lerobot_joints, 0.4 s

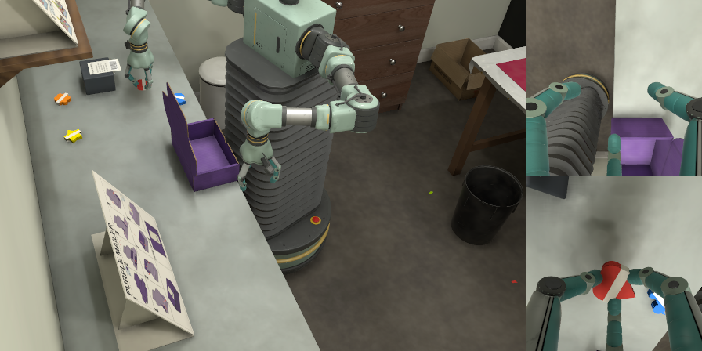R joints 100 61 -110 117 -119 93 61, 424 -315 930, 0 0 -100, -84 54 0, 30, tips 0 -23 146, 21 12 146, -18 11 145. L joints 108 61 -105 104 -116 108 19, 467 363 1019, 0 0 -100, 98 21 0, 90, tips 0 53 146, 46 -27 147, -46 -26 147. Torso joints 380. Base. Camera 1294 1244 2269, -49 -50 -72, -75 65 6
{"right_j1.pos": 99.7, "right_j2.pos": 60.9, "right_j3.pos": -109.8, "right_j4.pos": 117.0, "right_j5.pos": -118.6, "right_j6.pos": 92.7, "right_j7.pos": 60.6, "right_grip.pos": 21, "right_thumb_x.pos": 0.0, "right_thumb_y.pos": -23.4, "right_thumb_z.pos": 145.8, "right_index_x.pos": 21.1, "right_index_y.pos": 12.4, "right_index_z.pos": 145.7, "right_middle_x.pos": -18.5, "right_middle_y.pos": 11.1, "right_middle_z.pos": 144.6, "left_j1.pos": 108.0, "left_j2.pos": 61.4, "left_j3.pos": -105.0, "left_j4.pos": 103.6, "left_j5.pos": -115.9, "left_j6.pos": 107.7, "left_j7.pos": 18.7, "left_grip.pos": 63, "left_thumb_x.pos": 0.0, "left_thumb_y.pos": 53.2, "left_thumb_z.pos": 146.4, "left_index_x.pos": 46.0, "left_index_y.pos": -26.6, "left_index_z.pos": 146.8, "left_middle_x.pos": -45.7, "left_middle_y.pos": -26.3, "left_middle_z.pos": 146.8, "t1.pos": 379.8, "forward.pos": 0.0, "left.pos": 0.0, "turn_left.pos": 0.0}

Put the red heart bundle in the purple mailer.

{"right_j1.pos": 104.0, "right_j2.pos": 61.0, "right_j3.pos": -108.8, "right_j4.pos": 117.9, "right_j5.pos": -116.5, "right_j6.pos": 97.2, "right_j7.pos": 58.8, "right_grip.pos": 11, "right_thumb_x.pos": 0.0, "right_thumb_y.pos": -14.8, "right_thumb_z.pos": 142.5, "right_index_x.pos": 12.1, "right_index_y.pos": 6.0, "right_index_z.pos": 141.7, "right_middle_x.pos": -13.3, "right_middle_y.pos": 6.5, "right_middle_z.pos": 142.9, "left_j1.pos": 108.0, "left_j2.pos": 61.4, "left_j3.pos": -105.0, "left_j4.pos": 103.7, "left_j5.pos": -115.9, "left_j6.pos": 107.7, "left_j7.pos": 18.7, "left_grip.pos": 64, "left_thumb_x.pos": 0.0, "left_thumb_y.pos": 53.0, "left_thumb_z.pos": 146.4, "left_index_x.pos": 46.2, "left_index_y.pos": -26.7, "left_index_z.pos": 146.0, "left_middle_x.pos": -46.1, "left_middle_y.pos": -26.8, "left_middle_z.pos": 147.3, "t1.pos": 379.8, "forward.pos": -0.1, "left.pos": 0.2, "turn_left.pos": 0.0}
